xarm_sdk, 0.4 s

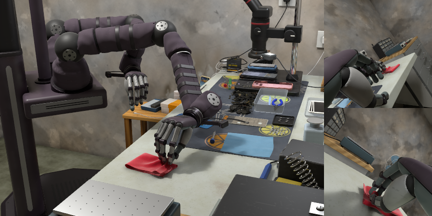R 223 -787 26, -57 -38 -73, -63 -38 68, 0, tips 14 34 140, 22 44 142, 4 44 141, -13 42 136, -28 44 120. L 225 -434 75, -17 -65 -74, 9 74 -67, 30, tips 15 -20 140, 21 -65 141, 4 -65 141, -13 -65 136, -27 -68 121. Camera -153 -1778 564, 32 88 -34, 94 -35 -3
right.set_servo_cartesian([223.4, -787.1, 26.2, 137.0, -1.6, -57.6])
right.set_gripper_position(0)
right.move_thumb(14.3, 34.1, 139.8)
right.move_index(22.0, 43.7, 142.0)
right.move_middle(3.6, 44.4, 141.1)
right.move_ring(-12.6, 42.1, 136.2)
right.move_little(-27.8, 44.5, 120.2)
left.set_servo_cartesian([225.0, -434.1, 74.6, -137.9, -3.8, 169.8])
left.set_gripper_position(221)
left.move_thumb(14.5, -19.9, 139.7)
left.move_index(21.3, -64.5, 140.6)
left.move_middle(3.7, -64.6, 140.7)
left.move_ring(-12.6, -64.9, 136.1)
left.move_little(-27.3, -67.7, 120.6)

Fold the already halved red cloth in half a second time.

right.set_servo_cartesian([225.8, -785.0, 28.9, 137.0, -1.6, -57.6])
right.set_gripper_position(31)
right.move_thumb(15.4, 32.0, 139.1)
right.move_index(21.0, 52.9, 140.8)
right.move_middle(4.0, 52.1, 140.4)
right.move_ring(-12.6, 51.6, 135.6)
right.move_little(-27.8, 56.1, 120.8)
left.set_servo_cartesian([224.9, -434.2, 74.5, -137.9, -3.8, 169.8])
left.move_thumb(14.7, -20.5, 139.7)
left.move_index(21.3, -64.6, 140.6)
left.move_middle(3.8, -64.6, 140.7)
left.move_ring(-12.6, -65.0, 136.1)
left.move_little(-27.3, -67.9, 120.6)
